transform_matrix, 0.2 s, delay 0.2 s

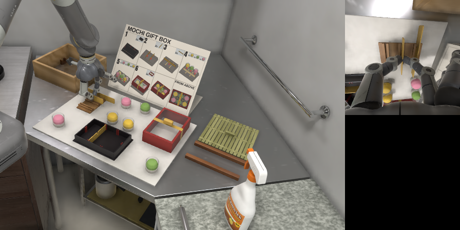R 596 49 58, 11 0 -99, 99 2 11, 0, tips 0 -12 175, 30 122 159, 0 9 178, -30 122 159. Camera -260 -666 845, 73 29 -62, 45 -88 12
matrix: -0.021 0.994 0.109 0.596 1.000 0.021 0.001 0.049 -0.001 0.109 -0.994 0.058; gripper: 0.000; thumb: 0.000 -0.012 0.175; index: 0.030 0.122 0.159; middle: 0.000 0.009 0.178; ring: -0.030 0.122 0.159

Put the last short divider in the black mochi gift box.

matrix: 0.230 0.967 0.110 0.570 0.973 -0.228 -0.027 0.016 -0.001 0.113 -0.994 0.104; thumb: 0.000 -0.004 0.172; index: 0.030 0.109 0.169; middle: 0.000 -0.004 0.171; ring: -0.030 0.110 0.169
